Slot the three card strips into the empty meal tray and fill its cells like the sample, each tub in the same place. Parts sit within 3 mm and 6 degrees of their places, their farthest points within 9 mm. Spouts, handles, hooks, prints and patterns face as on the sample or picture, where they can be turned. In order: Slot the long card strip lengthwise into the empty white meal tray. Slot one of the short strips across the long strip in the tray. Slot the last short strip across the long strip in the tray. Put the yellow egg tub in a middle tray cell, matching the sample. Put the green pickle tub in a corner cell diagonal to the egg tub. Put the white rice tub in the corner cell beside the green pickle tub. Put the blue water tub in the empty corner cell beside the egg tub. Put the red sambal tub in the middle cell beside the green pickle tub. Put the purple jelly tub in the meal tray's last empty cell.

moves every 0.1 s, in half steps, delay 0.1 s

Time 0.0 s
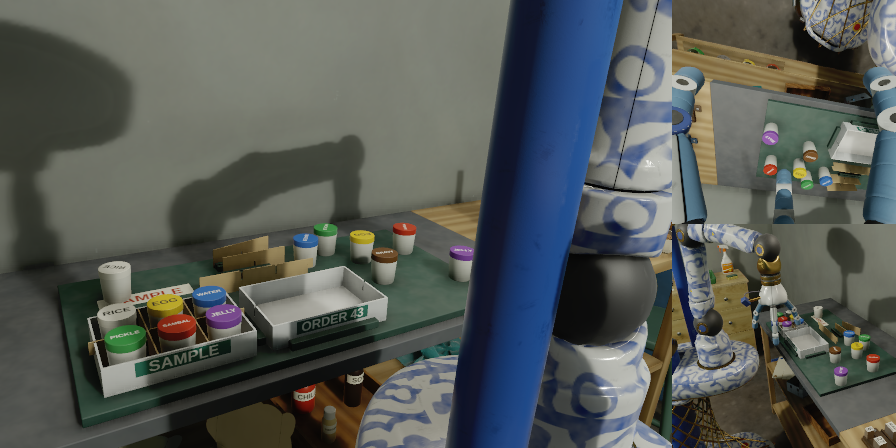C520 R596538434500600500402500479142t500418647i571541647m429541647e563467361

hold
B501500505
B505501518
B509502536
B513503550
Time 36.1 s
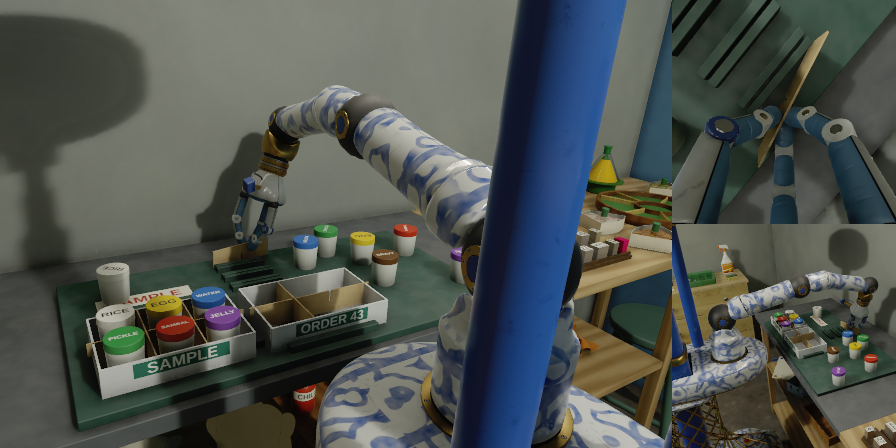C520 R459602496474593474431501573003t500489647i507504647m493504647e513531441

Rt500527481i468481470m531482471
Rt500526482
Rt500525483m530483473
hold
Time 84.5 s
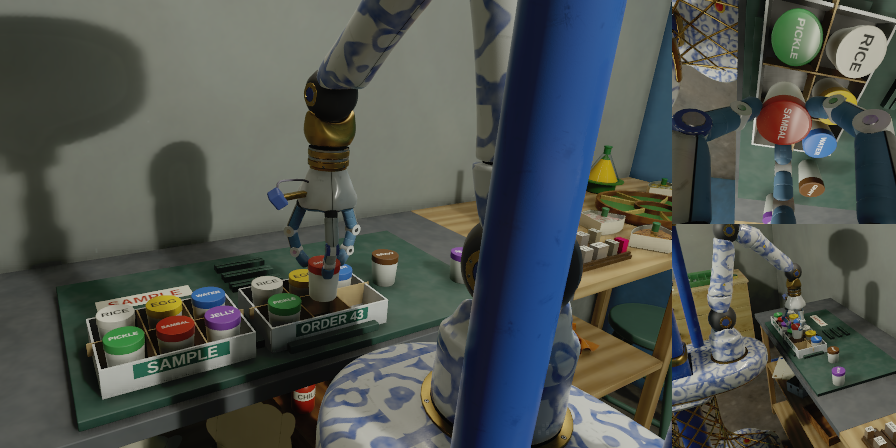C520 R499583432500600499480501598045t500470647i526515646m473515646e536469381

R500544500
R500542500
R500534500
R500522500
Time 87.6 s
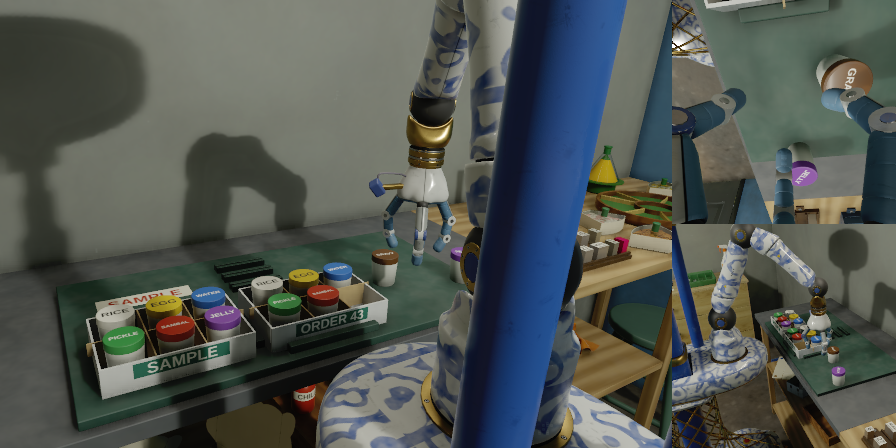C520 R542587464500600499513501599076t500454647i540523647m461523647e540474399

R594508570500520500500
R582506561500518500500
R566506549502514499500
R542504531502508499500
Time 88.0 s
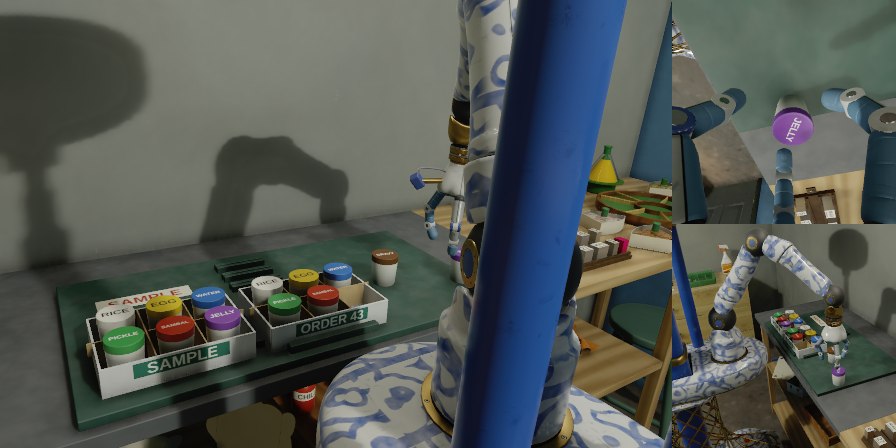C520 R561588478499600499528501596076t500454647i540523647m461523647e545480412

R522502518502504499500
R508500508
hold
R500500500
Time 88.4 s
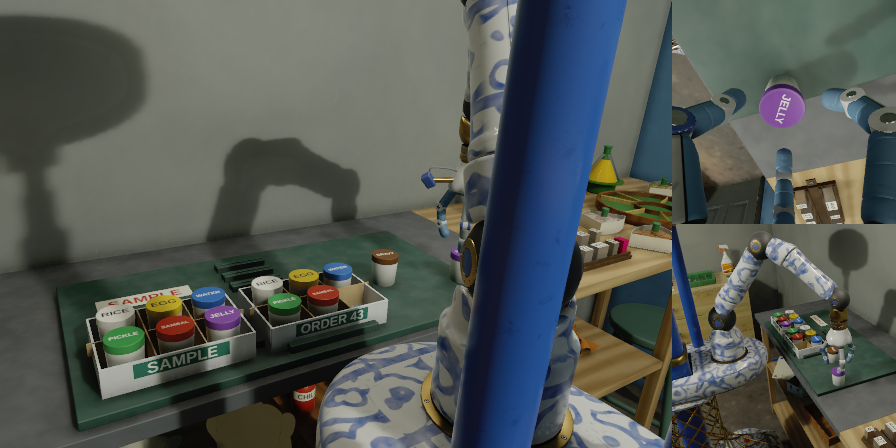C520 R566588482500600500530500595076t500454647i540523647m461523647e547483416

R500500498500502500500
hold
R500498500
R500500500t500503500i497499500m502498500
R502514500500498500500t500505500i495497500m504497500
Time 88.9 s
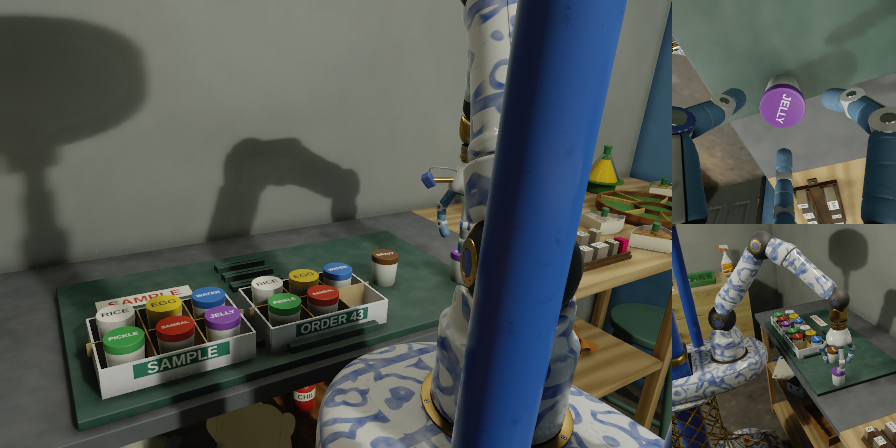C520 R566588482500600500531500595076t500454647i540523647m461523647e547483416

R502526499t500505500
R502528499t500506500i495497500m505498500
R500524498t500506500i495497500m505498500
R500518500t500506500i495497500m505498500
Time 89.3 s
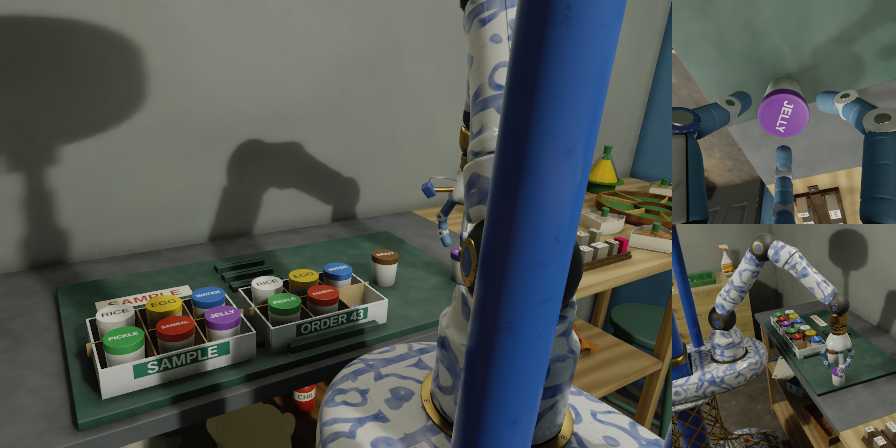C520 R566594482500600500530500595064t500460647i535520647m465520647e547484418

R500508500t500506500i495497500m505497500
R500502500t500506500i495497500m505497500
Rt500506500i495497500m505497500
Rt500506500i495497500m505497500
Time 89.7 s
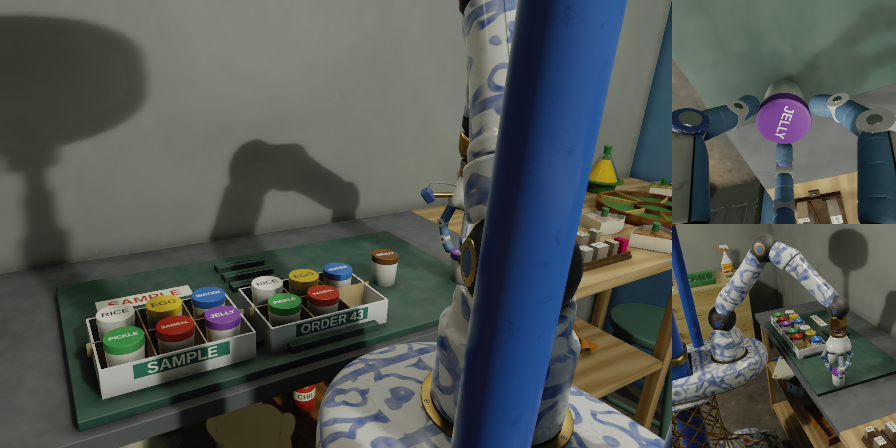C520 R566595482500600500530500595051t500467647i529517647m471517647e547485419

Rt500506500i495497500m505497500
Rt500503499i497498499m503498499
Rt500505497i493496497m506496497
hold
Rt500505498
hold
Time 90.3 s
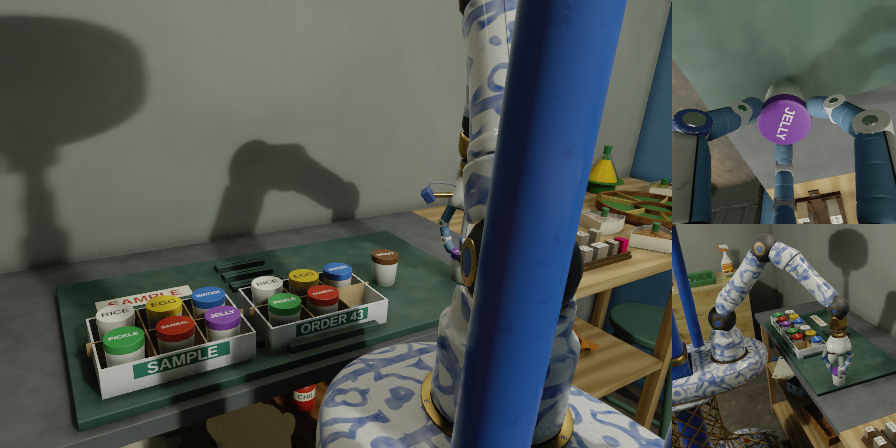C520 R566596482500600500530500595045t500470646i527516647m473516646e547485419

hold
R499480498
R495456495500498500500
R478436482500492500500
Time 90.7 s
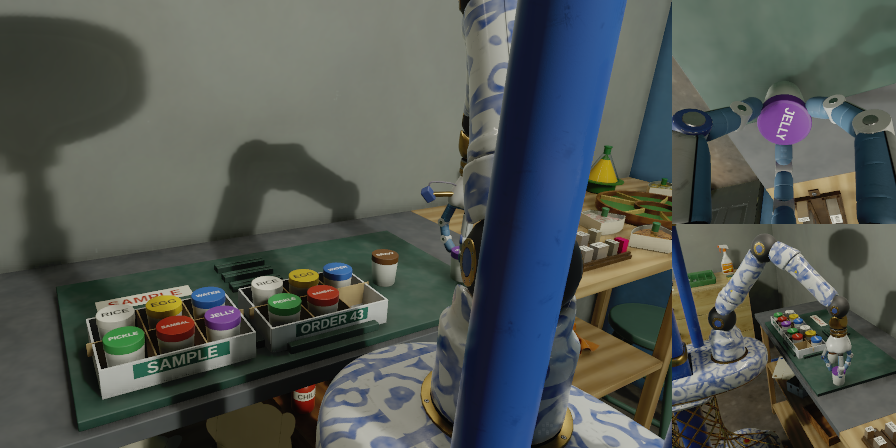C520 R566594482500600500530500595045t500470646i526515647m473515646e547484418

R458426469500486500500
R436438451498480500500
R419460437498476500500
R411480433500472500500
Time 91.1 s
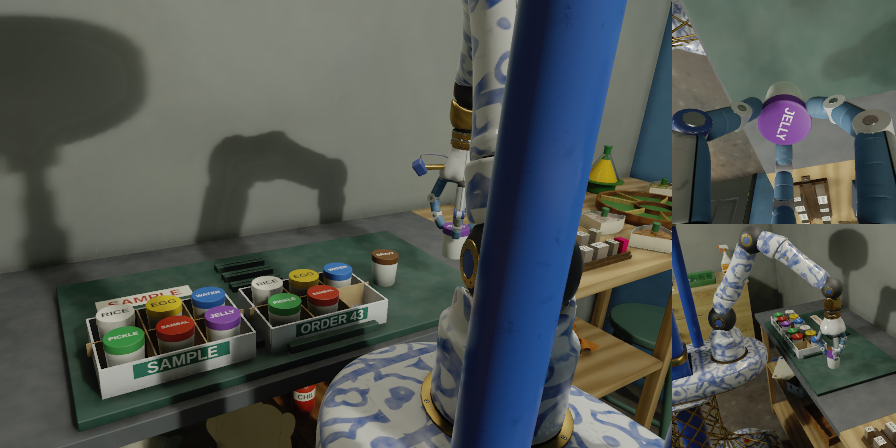C520 R557580475500600500520500598045t500470646i526515647m473515646e544476406

R410492431500470500500
R408498428498472501500
R408500430498472501500
R410500431498472500500
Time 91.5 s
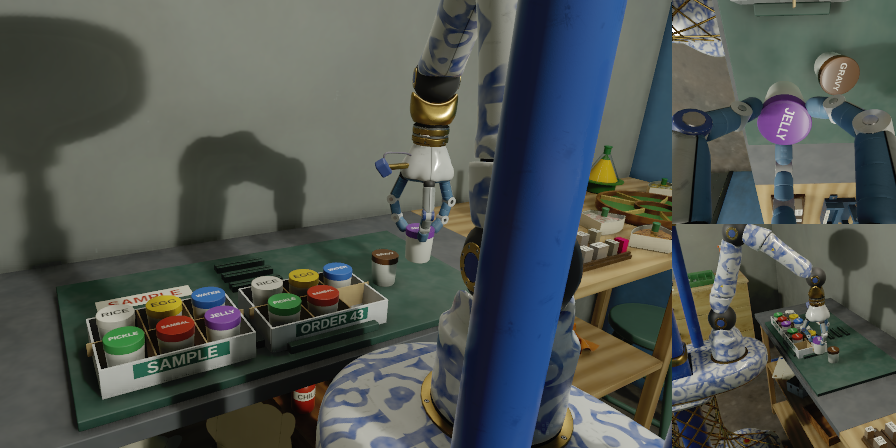C520 R538577459500600501499499600045t500470646i526515647m473515646e542471391

R413500434498472501500
R425500443498476501500
R440500452500480502500
R458500469500488502500i495496498m506498499
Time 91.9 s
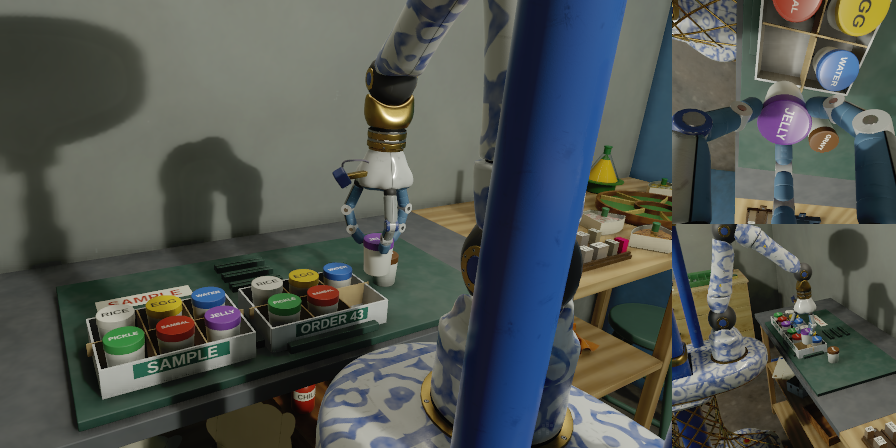C520 R519577445501600500479500598045t500470646i526515647m473515646e541468382

R478500482498494501500
R491500494
hold
hold
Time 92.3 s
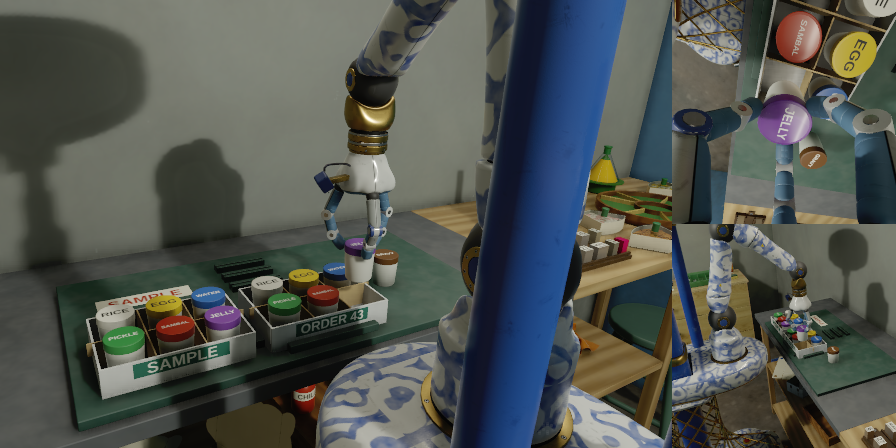C520 R513577440500600500473500596045t500470646i527515647m473516647e541468380

hold
R502512500
R504526499502502500500
R502532500
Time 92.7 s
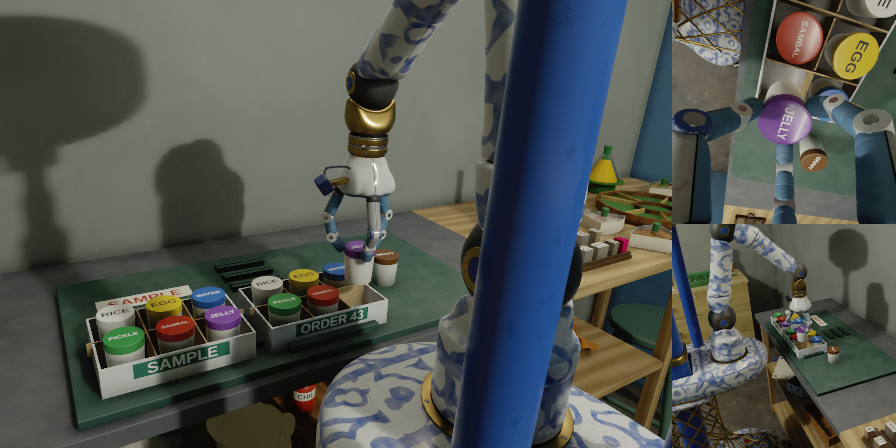C520 R513579440500600500473500596045t500470646i527515647m474516647e540468381

R500532500
R500538500
R502544499
R500540498500502500500
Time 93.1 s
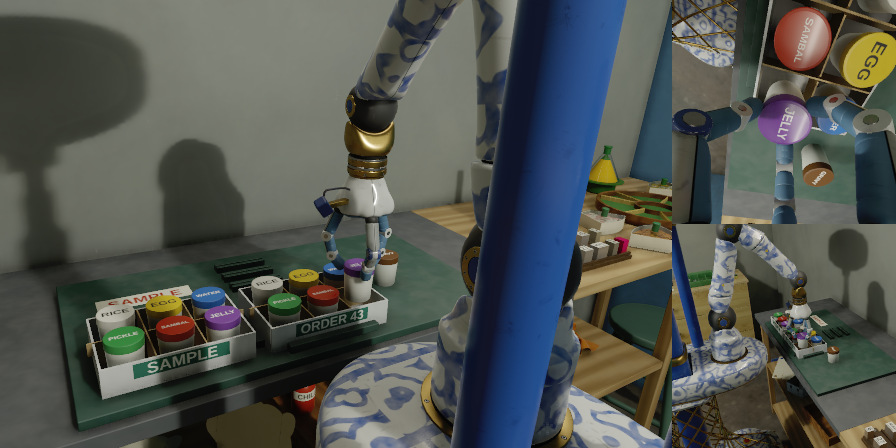C520 R514588440500600500473500596045t500470646i527515647m474516647e538469385

R500534500i493497498m505496498
R500524500
R500514500
R500506500
